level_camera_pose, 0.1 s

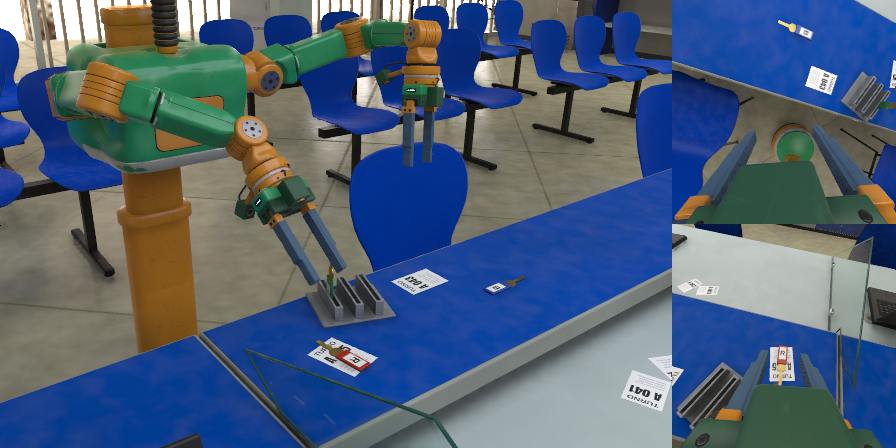R -11 437 840, 52 69 -50, -68 -1 -73, 44. L 161 391 1215, 0 98 -20, -51 -18 -84, 80. Camera 1385, 0 40 92, 100 -1 0
R497609460552569450432499427044 L540598554500598480449482416080

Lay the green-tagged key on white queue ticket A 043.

L544601557496594467472468410080
